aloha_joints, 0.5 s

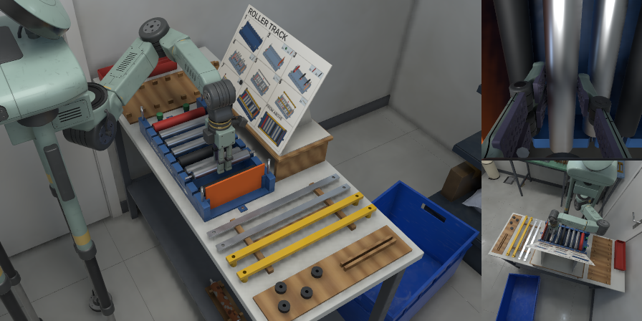R joints -37 107 78 128 70 89 -93, 536 -184 86, 0 0 -100, 0 100 0, 31. Torso joints 617. Base. Camera 37 -1104 1076, 38 62 -68, 86 -52 1
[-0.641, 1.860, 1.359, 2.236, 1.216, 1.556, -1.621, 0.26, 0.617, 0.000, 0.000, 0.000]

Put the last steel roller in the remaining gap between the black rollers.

[-0.643, 1.846, 1.385, 2.247, 1.239, 1.534, -1.634, 0.17, 0.618, 0.000, 0.000, 0.000]
